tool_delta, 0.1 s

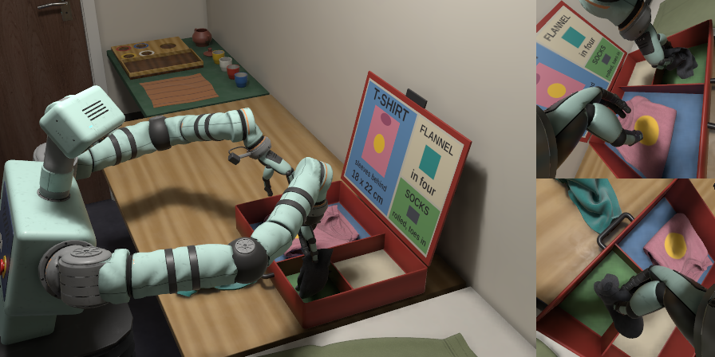R 84 1004 1322, 21 76 -61, -24 64 72, 8, tips 13 29 105, 18 49 106, 4 50 106. L 9 941 1510, 0 100 0, -98 0 22, 35, tips 13 -16 105, 18 -63 105, 4 -63 105. Base. Camera 1882, -1 51 86, 100 2 0

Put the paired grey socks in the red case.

R500494514500500500498t500501500i500499500m500500500 L500500500t500500500 B500500500
